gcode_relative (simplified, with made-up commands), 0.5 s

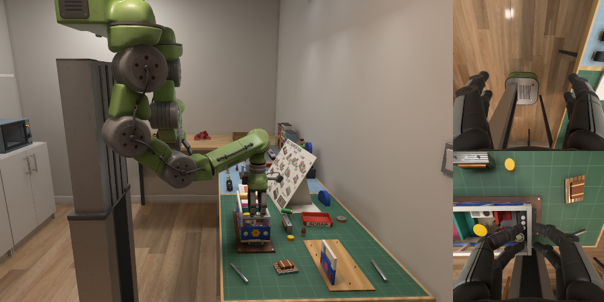R 413 10 943, 0 -1 -100, 2 -100 1, 14, tips 18 -15 146, 18 15 147, -18 16 147, -18 -15 147. L 68 549 1005, 0 -1 -100, 100 1 0, 126, tips 18 74 147, 18 -74 147, -18 -74 147, -18 74 147. Base. Camera 273 -978 1407, 3 97 -24, 100 -3 0

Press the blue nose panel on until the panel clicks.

T1 G91 G1 X0.3 Y-0.6 Z-4.8 A0.4 B0.0 C0.0 S0.0
T1 M100 (thumb) 0.0 9.1 0.0
T1 M100 (index) 0.0 -9.7 0.1
T1 M100 (middle) 0.0 -9.7 0.1
T1 M100 (ring) 0.0 8.7 0.2
